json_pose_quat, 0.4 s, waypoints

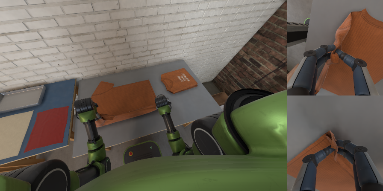R 424 -243 74, 3 0 -100, -87 50 -3, 0, tips 0 -8 142, 12 10 146, -12 8 145. L 417 245 172, -17 0 -98, 94 31 -16, 0, tips 0 7 143, 12 -7 145, -12 -9 145. Base. Head -15 58. Camera 98 -18 855, 51 -14 -85, -26 -97 0
{"right": {"position": [0.424, -0.243, 0.074], "rotation": [0.015, -0.501, 0.865, -0.007], "gripper": 0.000, "thumb": [0.000, -0.008, 0.142], "index": [0.012, 0.010, 0.146], "middle": [-0.012, 0.008, 0.145]}, "left": {"position": [0.417, 0.245, 0.172], "rotation": [0.071, -0.584, -0.807, 0.050], "gripper": 0.000, "thumb": [0.000, 0.007, 0.143], "index": [0.012, -0.007, 0.145], "middle": [-0.012, -0.009, 0.145]}, "base": [0.000, 0.000, 0.000], "head": [-0.260, 1.013]}

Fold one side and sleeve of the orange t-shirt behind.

{"right": {"position": [0.428, -0.243, 0.074], "rotation": [0.006, -0.498, 0.867, 0.002], "thumb": [0.000, 0.001, 0.139], "index": [0.012, 0.002, 0.142], "middle": [-0.012, 0.002, 0.142]}, "left": {"position": [0.428, 0.246, 0.170], "rotation": [0.079, -0.584, -0.806, 0.056], "thumb": [0.000, 0.000, 0.140], "index": [0.012, -0.003, 0.142], "middle": [-0.012, -0.001, 0.142]}}
